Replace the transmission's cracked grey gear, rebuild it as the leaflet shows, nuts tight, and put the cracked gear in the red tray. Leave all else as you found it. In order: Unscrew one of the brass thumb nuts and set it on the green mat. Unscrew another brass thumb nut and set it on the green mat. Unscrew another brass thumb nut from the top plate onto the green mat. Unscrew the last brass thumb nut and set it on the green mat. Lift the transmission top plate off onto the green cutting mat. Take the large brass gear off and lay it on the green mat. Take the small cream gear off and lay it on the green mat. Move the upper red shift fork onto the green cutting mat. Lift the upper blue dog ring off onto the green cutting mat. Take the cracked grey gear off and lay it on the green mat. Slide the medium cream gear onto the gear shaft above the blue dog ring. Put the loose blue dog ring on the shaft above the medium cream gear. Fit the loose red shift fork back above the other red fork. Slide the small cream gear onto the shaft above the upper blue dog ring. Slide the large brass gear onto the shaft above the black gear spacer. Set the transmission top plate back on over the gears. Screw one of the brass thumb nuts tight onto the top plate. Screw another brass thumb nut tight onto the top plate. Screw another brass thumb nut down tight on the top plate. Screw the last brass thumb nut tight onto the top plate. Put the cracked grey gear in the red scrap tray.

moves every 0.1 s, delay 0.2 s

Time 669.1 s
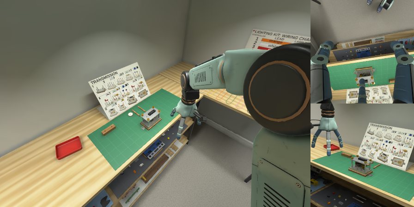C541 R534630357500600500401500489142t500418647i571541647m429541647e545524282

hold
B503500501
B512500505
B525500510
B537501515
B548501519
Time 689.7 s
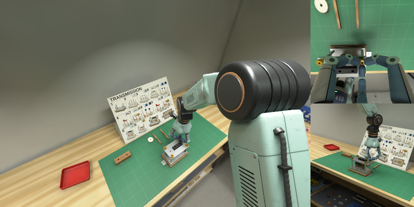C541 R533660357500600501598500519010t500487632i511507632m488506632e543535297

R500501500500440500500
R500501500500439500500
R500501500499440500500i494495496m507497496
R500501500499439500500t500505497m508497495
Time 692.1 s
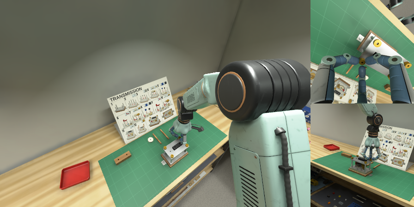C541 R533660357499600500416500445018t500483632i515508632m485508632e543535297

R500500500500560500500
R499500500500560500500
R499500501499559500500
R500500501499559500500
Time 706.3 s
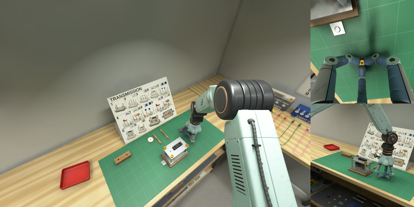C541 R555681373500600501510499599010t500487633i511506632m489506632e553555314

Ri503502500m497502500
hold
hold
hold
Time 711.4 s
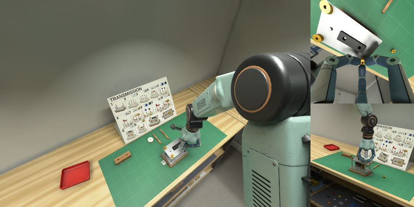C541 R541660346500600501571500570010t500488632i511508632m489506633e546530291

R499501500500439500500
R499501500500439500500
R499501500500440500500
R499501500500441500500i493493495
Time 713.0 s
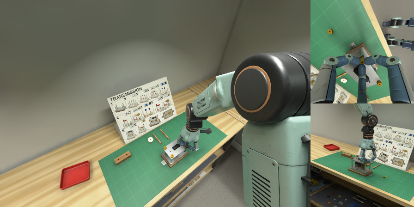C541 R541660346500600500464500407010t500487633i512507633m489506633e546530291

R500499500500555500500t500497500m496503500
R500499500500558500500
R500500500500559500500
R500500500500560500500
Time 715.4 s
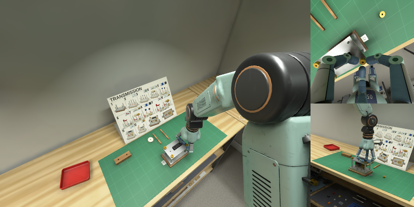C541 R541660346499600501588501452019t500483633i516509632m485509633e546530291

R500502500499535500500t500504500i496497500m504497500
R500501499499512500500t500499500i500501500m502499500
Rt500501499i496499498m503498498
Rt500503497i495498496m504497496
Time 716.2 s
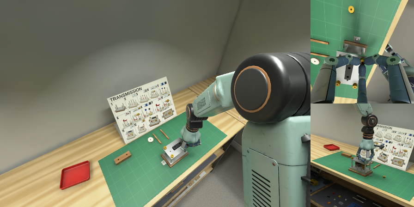C541 R541660346499600500537501407010t500487632i512507632m489506632e546530291

R500501500501440500500
R500501500501439500500
R500501500500440500500i497496498m504498498
R499501500500440500500
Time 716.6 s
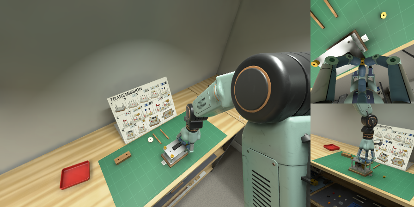C541 R541660346499600501594501467010t500487632i511508632m489506632e546530291

R499501500500439500500
R499501500500440500500
R499501500500441500500
R499501500500440500500
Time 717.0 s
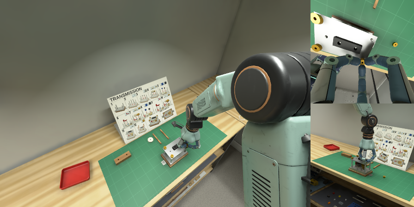C541 R541660346500600501585500553010t500487632i512508632m489506632e546530291

R499501500500439500500
R499501500500440500500
R499501500500440500500i498495497m505499497
R499501500500440500500
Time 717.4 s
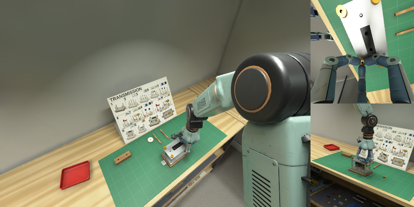C541 R541660346499600501512499599010t500487632i511507632m488506632e546530291

R499501500500439500500
R499501500500439500500
R499501499500440500500
R499501499500440500500t500505498i496495497m506498497
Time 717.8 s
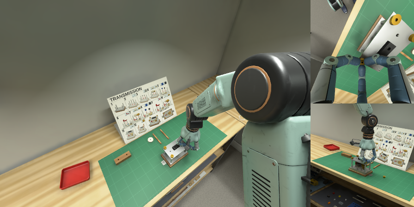C541 R541660346499600501430499571010t500487632i512507632m489506632e546530291

R499501499500440500500i495495497m507498496
R499501499500439500500t500506497i494494496m508497495
R499501499500440500500
R499501499501439500500
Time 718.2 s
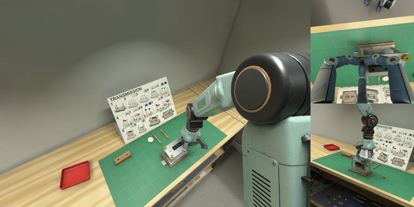C541 R541660346499600500400499490010t500487632i512506632m489506632e546530291

R500501499501440500500t500505497i495496496m506498496
R500501499500440500500t500502499i498499499m502499499
R500501500500448499500t500499500i501501500m499500500
R500500500500489500500t500497500i503502500m497502500
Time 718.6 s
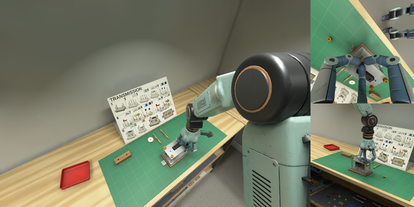C541 R541660346499600501446500416010t500487632i512506632m489506632e546530291

R500500500500534500500t500496500m497502500
R500500500500554500500m497502500
R500499500500559500500
R500499500500559500500t500499500
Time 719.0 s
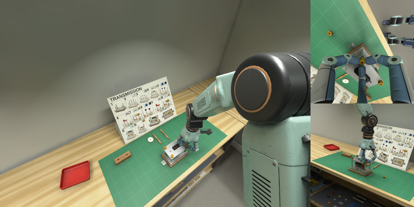C541 R541660346500600500442500419016t500484632i514508632m487507632e546530291

R500500500500560500500m499501500
R500501500500560500500
R500500500500560500500
R500500500500560500500
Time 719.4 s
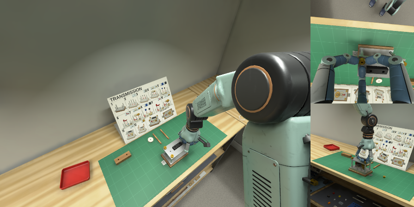C541 R541660346500600501400500494018t500483632i515508632m485508632e546530290

R500500500499560501500
R500500500500559501500
R500500500500559500500
R500500500500559500500
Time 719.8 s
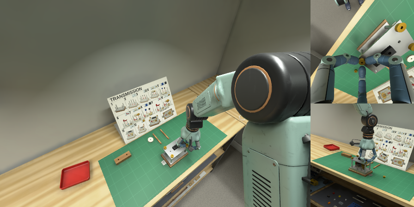C541 R541660346499600500434499575019t500483632i515508632m485509632e546530291

R500500500500559500500
R500500500500560500500
R500500500500560500500
R500500500500560500500
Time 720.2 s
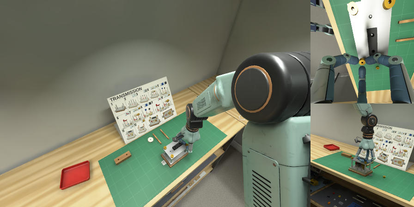C541 R541660346500600501517499599019t500483632i515508632m485509632e546530290

R500500500500559501500
R500500500500559501500
R500500500500558500500
R500500500500559500500
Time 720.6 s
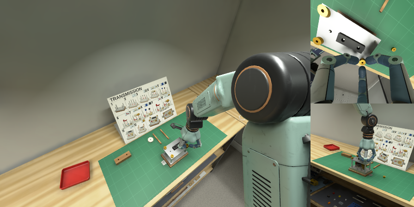C541 R541660346500600501582500557019t500483632i515508632m485509632e546530291

R500500500500559500500
R500500500500558500500
R500500500500559500500t500505500i496498500m504498500
R500501500500559500500
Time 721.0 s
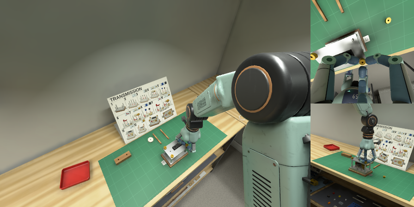C541 R541660346499600501592501461019t500483632i515508632m485509632e546530291

R500502500499556500500m504498500
R500502500499534500500t500504500i496498500m504498500
Rt500499500i500501500m500499500
Rt500501499i497499498m503498498
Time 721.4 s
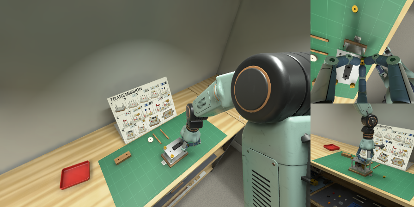C541 R541660346499600500534500406011t500487632i512506632m488507632e546530291

Rt500502498i495498497m504497497
R499501500500496500500
R499501500500475500500
R500501500500452500500
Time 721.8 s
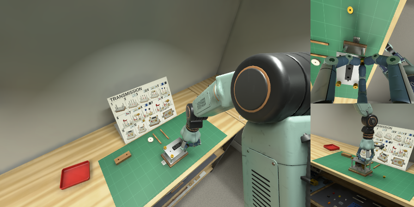C541 R541660346499600500531500405011t500487632i512506632m489507632e546530291

R500501500500442500500
R499501500501440500500i496498498
R499501500501439500500
R499501500500439500500
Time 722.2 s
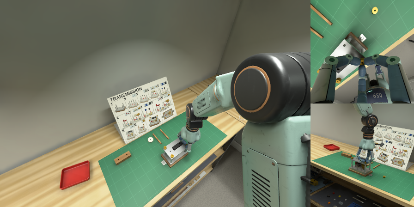C541 R541660346500600500584500445010t500487632i512507632m488506632e546530291

R500501500500439500500
R500501500500439500500
R500501500500439500500
R499501500500440500500i497496498m505499497
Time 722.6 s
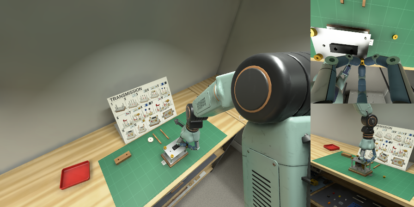C541 R541660346500600501595500532010t500487632i511507632m488506632e546530291

R499501500500440500500
R500501500500440500500
R500501500500440500500
R499501500500440500500
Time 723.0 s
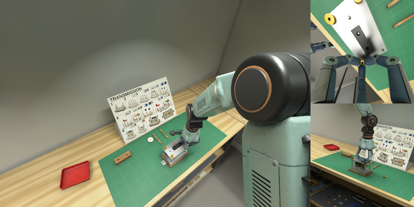C541 R541660346499600501533499594010t500487632i511507632m488506632e546530291

R499501500500438500500
R499501500500439500500
R500501500500438499500t500503498i497495497m506499497
R500501500500439499500t500504498i496495496m507499496
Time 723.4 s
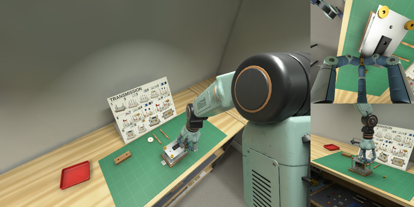C541 R541660346499600501459499591010t500487632i511506632m488506632e546530291

R499501500500439500500
R499501499500440500500t500505497i494495495m508498495
R500501499500440500500
R500501499500440500500
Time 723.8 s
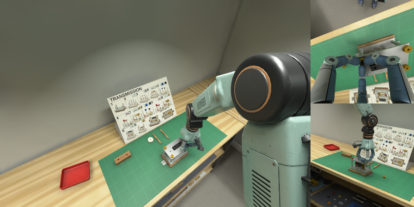C541 R541660346500600500401499512010t500487632i512506632m489506632e546530291

R500501500500439500500
R500501500500440500500t500504498i495496496m506498496
R500501500500440500500t500501499i498498499m502499499
R500501500500447500500t500499500i501501500m499500500
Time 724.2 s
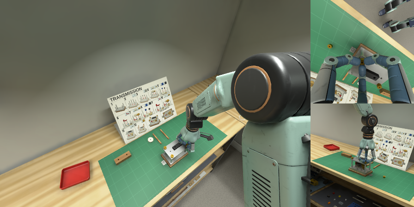C541 R541660346500600500421500439010t500487632i512506632m489507632e546530291

R500501500500490500500t500496500i503502500m497502500
R500500500500534500500
R500499500500555500500m497502500
R500499500500558500500
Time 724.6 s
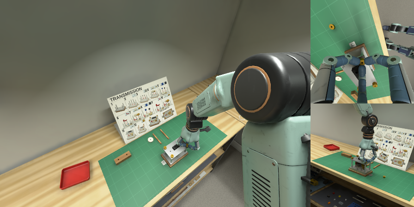C541 R541660346500600500460500408014t500485632i513507632m488507632e546530291

R500500500500559500500t500499501m499500501
R500500500500560500500i500501501m499500501
R500500500500560500500
R500500500500559500500
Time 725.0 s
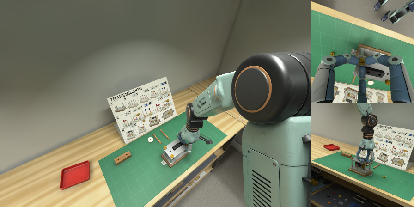C541 R541660346499600501404500473018t500483632i515508632m485509632e546530291

R499500500500560500500
R499500500500560500500
R500500500500559500500
R501500500500559500500
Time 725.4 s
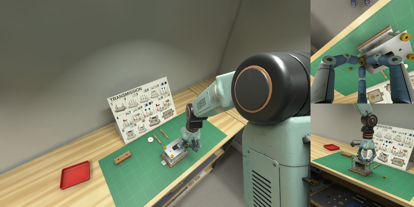C541 R541660346500600501419499558019t500482633i515509633m485508633e546530290

R500500500500559501500
R500500500500560501500
R500500500500560500500
R500500500499559500500
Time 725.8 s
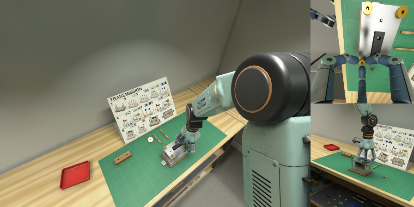C541 R541660346500600501495499600019t500482633i515509633m485508633e546530290

R500500500500559500500
R500500500500558500500
R500500500500559500500
R500500500500560500500
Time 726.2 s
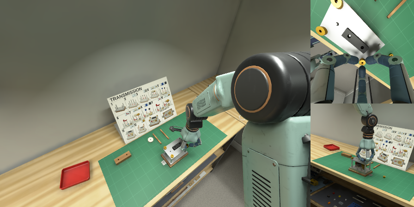C541 R541660346500600500574500567019t500482633i515509633m485508633e546530291

R500500500500559500500
R500500500500559500500
R500500500500558500500
R500500500500559500500t500506500i495497500m504498500
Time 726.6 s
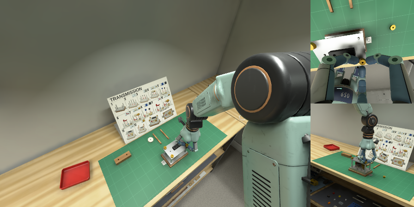C541 R541660346500600500598500483019t500482633i515509633m485508633e546530291

R500501500500560500500
R500502500500556500500i495497500m505498500
R500502500500534500500t500502500i499500500m505497500
R500502499500512500500t500501499i497500498m502499499
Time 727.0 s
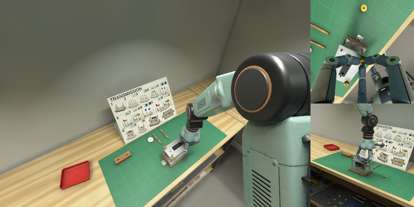C541 R541660346499600501549501413011t500487633i512506633m488507633e546530291

Rt500503497i494498496m504497496
hold
R500502500500495500500
R499501500500474500500
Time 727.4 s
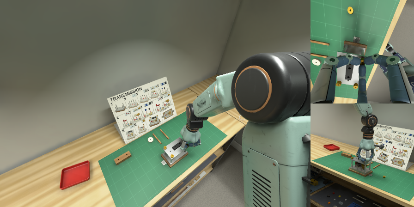C541 R541660346499600501530501405010t500487632i512506632m489507632e546530291

R499501500500452500500
R499501499500442499500
R500501499500440499500
R500501499500438500500
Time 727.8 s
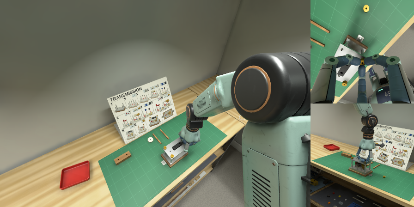C541 R541660346499600501569501428010t500487632i512507632m488506632e546530291

R500501499500439501500
R500501499500439500500t500503499i496496498
R500501499500438500500
R500501500500439500500
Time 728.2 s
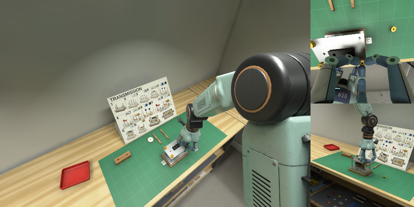C541 R541660346499600501600501509010t500487632i511507632m488506632e546530291

R500501500500439500500
R500501500500439500500m505499497
R500502500500440500500
R500502500500439500500
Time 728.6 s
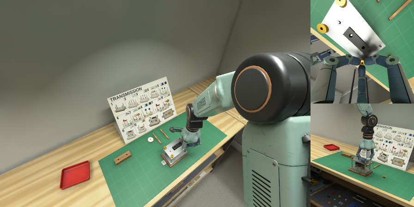C541 R541660346499600501563500578010t500487632i511507633m488506632e546530291

R500502500500440500500
R500502500500439500500
R500501500500439500500
R499501500500440500500
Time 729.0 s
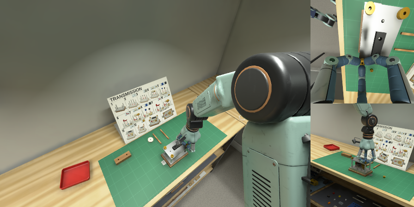C541 R541660346499600501468499595010t500487632i511506633m488506632e546530291

R499502500500438500500
R499502500500439500500
R499502500500439500500
R499502500501439500500
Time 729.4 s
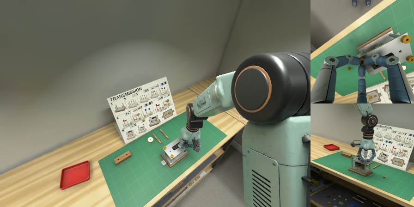C541 R541660346499600500406499535010t500487632i511506633m488506632e546530291

R499502500501439500500
R499502500500440500500
R499502500500440499500t500503499i497497498m504500498
R499502500500440499500t500501499i499499499m501500499
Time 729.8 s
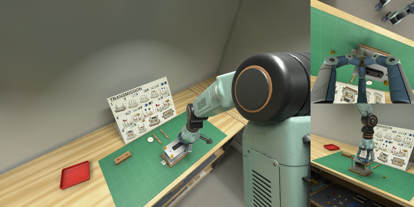C541 R541660346499600501415500448010t500487632i511506633m488506632e546530291

R499501500500447500500t500499500i501501500m499500500
R499501500500489500500t500496500i503502500m497502500
R499500500500534500500m496502500
R499500500500554500500m497501500
